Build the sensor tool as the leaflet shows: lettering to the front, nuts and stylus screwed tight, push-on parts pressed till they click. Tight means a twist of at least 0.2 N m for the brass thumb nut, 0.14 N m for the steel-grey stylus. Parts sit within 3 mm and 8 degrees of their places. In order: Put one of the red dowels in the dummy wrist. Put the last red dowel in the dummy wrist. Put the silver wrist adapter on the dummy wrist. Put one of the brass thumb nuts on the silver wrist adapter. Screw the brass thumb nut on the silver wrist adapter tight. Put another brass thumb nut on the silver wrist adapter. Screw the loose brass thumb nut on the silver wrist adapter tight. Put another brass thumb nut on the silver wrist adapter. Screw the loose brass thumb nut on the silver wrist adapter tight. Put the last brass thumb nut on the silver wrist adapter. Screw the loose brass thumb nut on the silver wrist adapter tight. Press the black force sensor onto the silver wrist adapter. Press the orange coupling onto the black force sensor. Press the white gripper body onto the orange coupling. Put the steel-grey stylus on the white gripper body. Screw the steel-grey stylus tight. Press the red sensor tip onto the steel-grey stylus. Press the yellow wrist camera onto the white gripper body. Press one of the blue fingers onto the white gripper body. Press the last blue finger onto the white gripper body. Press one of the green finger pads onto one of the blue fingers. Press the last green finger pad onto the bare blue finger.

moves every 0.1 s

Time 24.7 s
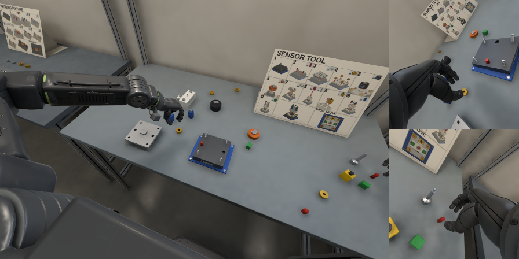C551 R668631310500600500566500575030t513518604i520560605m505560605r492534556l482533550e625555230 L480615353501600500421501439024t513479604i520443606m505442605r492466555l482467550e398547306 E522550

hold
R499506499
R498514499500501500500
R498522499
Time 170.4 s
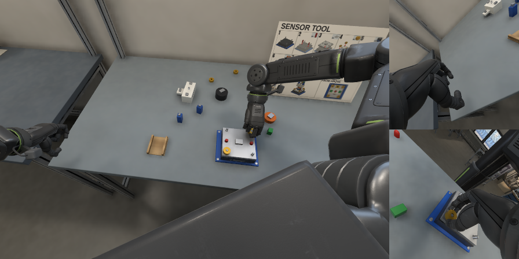C558 R554628329500600500485500401019t512524604i521554605m505556605r492534553l482533548e599544311 L398612306500600500499500400020t514483590i514438592m505464562r492466555l482468550e373542215 E477557

R500499499501563501500t503520493i498488496m499489496r500500498l501500498
R501499499500569501500r500500498
R501499499500570501500r500500498l501500498
R500499500500571501500e534512445
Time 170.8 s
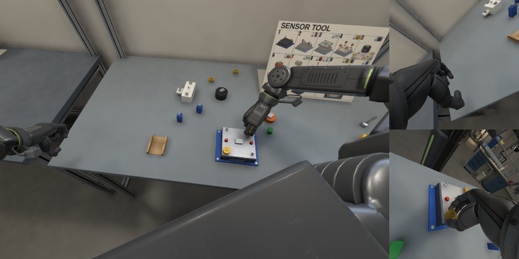C558 R554628329500600501431501427019t512524604i521554605m504556605r492534551l483533546e610550297 L398611306500600500499500400020t514483590i514438592m505464562r492466555l482468550e373542216 E477557

R500499500500571501500r500500498l500500498
R501499500500571501500
R501499500501570501500
R501499500501567501500t501519493i497487496r500501498l500501499
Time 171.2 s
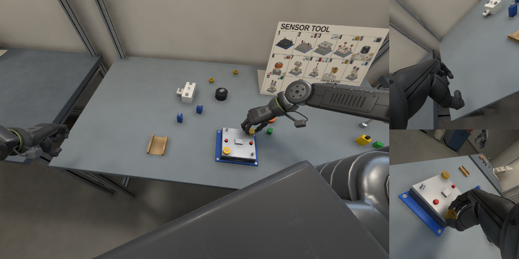C557 R554629330501600500400501505019t513524604i521555605m504556605r492534549l482533544e619553280 L398612306500600500499500400020t514483590i514438592m505464562r492466555l482468550e373542216 E477557

R501499500501562501500
R500499500501557502500
R500499500501553502500e504503482
R500499500502548501500e501504492
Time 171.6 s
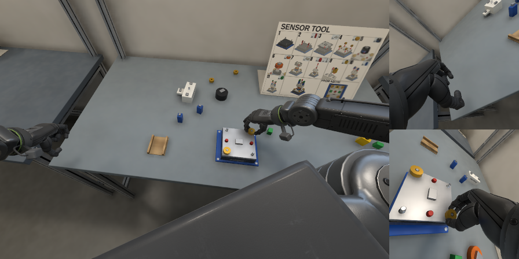C557 R554629330501600499419502559019t513525604i521555606m504556605r492534548l482534544e622553271 L398612306500600500499500400020t514483590i514438592m505464562r492466555l482468550e373542216 E477557

R500499501502541501500t501518494r499501499l500501499e500502500
R501498501502527501500
R501498501502515501500
hold
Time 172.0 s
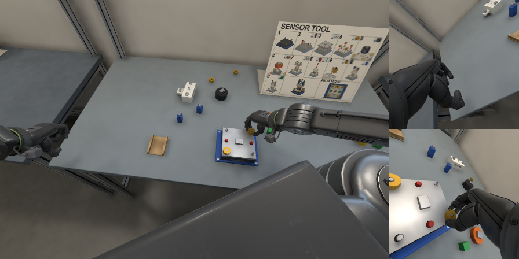C557 R554628329499600500451500587019t513524604i521555606m504555605r491535547l482535543e622553270 L398612306500600500499500400020t514483590i514438592m505464562r491466555l482468550e373542216 E477557

hold
Rt500520493m501492497r500501500
hold
Rt500514496i498492498m500494498
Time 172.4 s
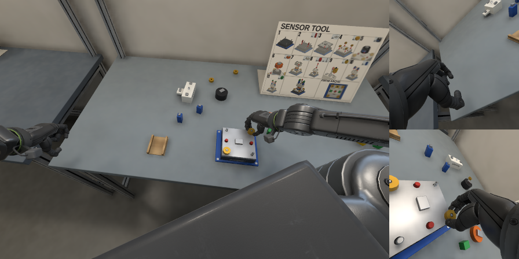C557 R554628330499600500453499588019t513523604i521554606m505555605r491536547l482535543e622553270 L398612306500600500499500400020t514483590i514438592m505464562r491466555l482468550e373542216 E477557

R501499500500499499500t500503499i500498499m499498499r500499500e499496505
R501500500500498499500t500499500i500501500m499500500r500499500e499494506
Rt500499500i500501500m499501500e499494506
R500500499500494499500t500499500i500502500m500502500
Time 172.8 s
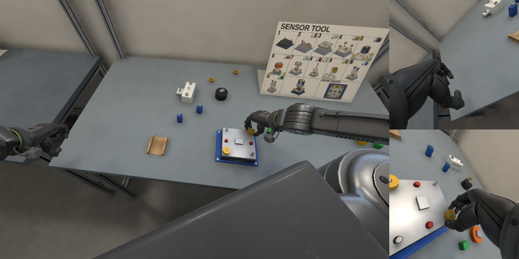C558 R554628330499600500452500588023t513521605i521556606m504556605r492535547l482535543e622552271 L398612306500600500499500400020t514483590i514438592m505464562r492466555l482468550e373542216 E477557

R500500498500483499500t500498500i500502500m500503500
R500500498500471499500t499494500i499507500m500506500r500500501l500499501
R500500499500464500500t499495500i499506500m501505500r500499505l501497503
R500499500500461500500t499497500i499504500l500499503
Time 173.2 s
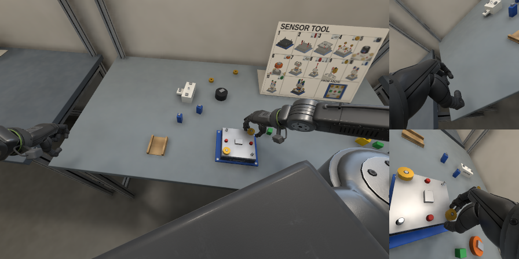C557 R554629329501600499429501570033t513516605i520562606m505561605r492534550l482533545e621549272 L398612306500600500499500400020t514483590i514438592m505464562r491466555l482468550e373542216 E477557

R500499501501460501500l500499503
R500499501501457500500l500501503
R500499500501451501500r500500502
R499498500500444501500l500500502
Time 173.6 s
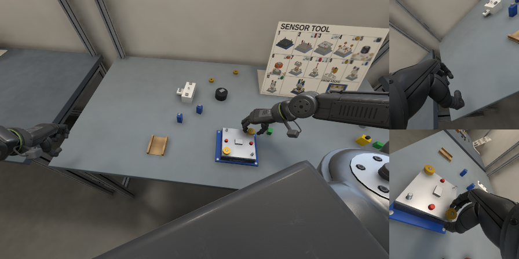C558 R555629330502600500405502530034t512516605i520563606m505562605r492534553l482534548e620547277 L398612306500600500499500400020t514483590i514438592m505464562r492466555l482468550e373542216 E477557

R498498499500438502500r500500502
R498497499500433502500r500500502
R498498499500431501500l500500501
R499498499499430501500
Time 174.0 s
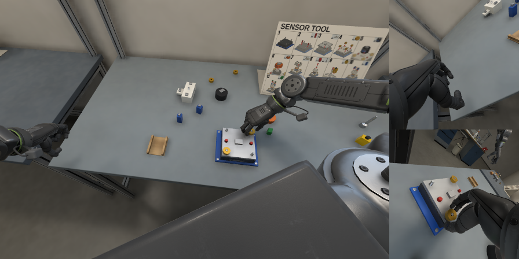C558 R554629330500600501408500461034t512516605i520563606m505562605r492534555l482534549e616551288 L398612306500600500499500400020t514483590i514438592m505464562r492466555l482468550e373542216 E477557

R499499499499430500500e472509548
R500499499499432499500
R499499499500437499500e468496544
R500499499500443498500e467483542 Le500503499
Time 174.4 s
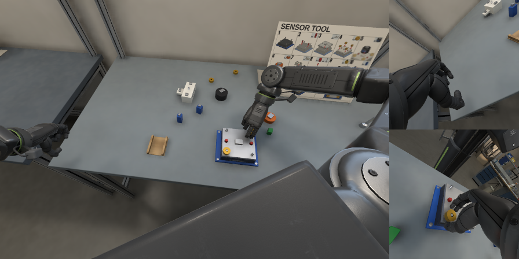C558 R553629329498600500456500410034t512516605i520563606m505562605r492534555l482534549e607553301 L398612306500600500499500400020t514483590i514438592m505464562r491466555l482468550e373543216 E477557

R501498499500449498500e464470540 Le500503499
R503498500501454498500e464466535
R504497500501465498500
R504498500
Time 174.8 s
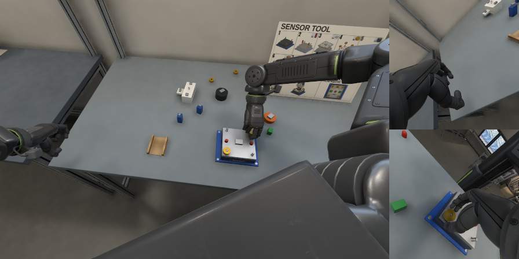C558 R554629329499600501502501400034t512516605i520563606m505562605r492534555l482534549e598545312 L398612306500600500499500400020t514483590i514438592m505464562r491466555l482468550e373543215 E477557

R503498500500490498500
hold
hold
R501500499
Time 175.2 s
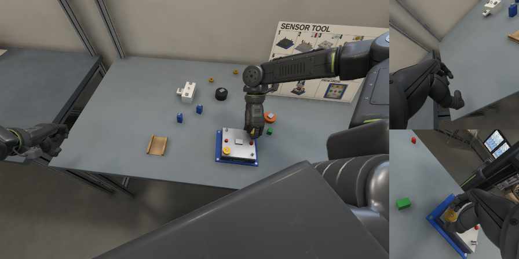C558 R554628329500600500507500400034t512516605i520563606m505562605r492534555l482534549e595543313 L398612306500600500499500400020t514483590i514438592m505464562r491466555l482468550e373543215 E477557

hold
hold
hold
R501500498
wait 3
R500500499500506500500t500504500i500495500m500496500l501499501
